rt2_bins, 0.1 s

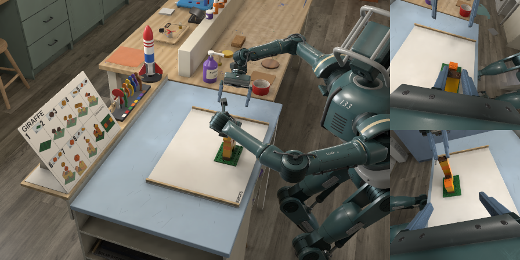R 451 -269 173, 27 71 -66, 94 -35 1, 110. L 494 -91 170, -32 -67 -67, -91 42 1, 31. Base. Camera 785 1240 1221, -9 -78 -62, -99 10 2

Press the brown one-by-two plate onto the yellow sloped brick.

0 128 128 128 128 128 128 0 128 128 126 128 127 128 255 128 128 128
